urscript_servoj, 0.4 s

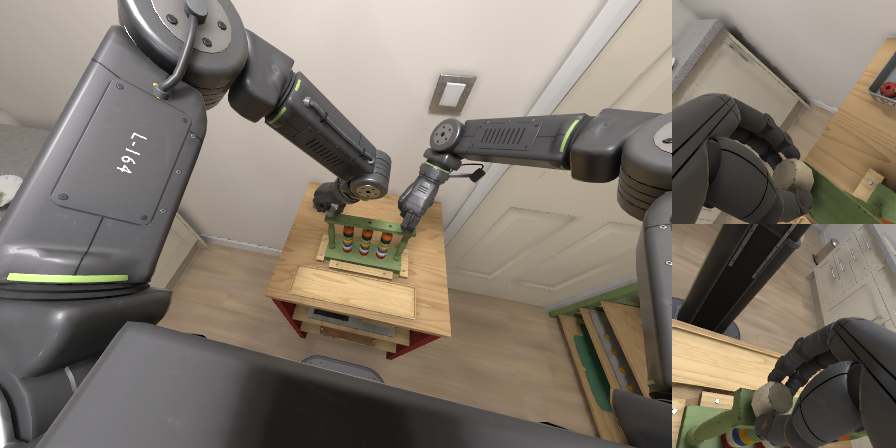R joints 105 19 -131 74 151 -78 -123, 487 -102 1017, 0 0 -100, -89 47 0, 22, tips 13 22 105, 20 56 105, 5 56 105, -9 36 47, -18 35 42. L joints 118 4 -138 102 96 -76 155, 487 104 1016, 0 0 -100, -35 -94 0, 22, tips 13 -22 104, 20 -56 105, 5 -57 105, -9 -36 47, -18 -35 43. Torso joints 808. Base. Head 12 54. Camera 128 15 1468, 57 12 -81, 21 -98 0
servoj([1.8275, 0.3389, -2.2862, 1.2835, 2.6427, -1.3663, -2.1409]) # right
rq_move(186) # right
set_thumb([0.013, 0.022, 0.105]) # right
set_index([0.020, 0.056, 0.105]) # right
set_middle([0.005, 0.056, 0.105]) # right
set_ring([-0.009, 0.036, 0.047]) # right
set_little([-0.018, 0.035, 0.042]) # right
servoj([2.0650, 0.0716, -2.4138, 1.7874, 1.6736, -1.3286, 2.7030]) # left
rq_move(186) # left
set_thumb([0.013, -0.022, 0.104]) # left
set_index([0.020, -0.056, 0.105]) # left
set_middle([0.005, -0.057, 0.105]) # left
set_ring([-0.009, -0.036, 0.047]) # left
set_little([-0.018, -0.035, 0.043]) # left
set_torso([0.808])
set_base([0.000, 0.000, 0.0000])
set_head([0.2097, 0.9437])

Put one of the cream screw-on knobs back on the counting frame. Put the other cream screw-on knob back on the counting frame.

servoj([1.7945, 0.4723, -2.2016, 1.3879, 2.6004, -1.1975, -1.8556]) # right
rq_move(234) # right
set_thumb([0.014, 0.032, 0.102]) # right
set_index([0.019, 0.051, 0.104]) # right
set_middle([0.005, 0.051, 0.103]) # right
set_little([-0.018, 0.035, 0.043]) # right
servoj([2.0882, 0.1244, -2.4274, 1.9193, 1.4476, -1.2327, 2.5802]) # left
rq_move(235) # left
set_thumb([0.013, -0.032, 0.102]) # left
set_index([0.019, -0.052, 0.104]) # left
set_middle([0.005, -0.052, 0.104]) # left
set_little([-0.018, -0.035, 0.042]) # left
set_base([0.000, 0.000, -0.0001])
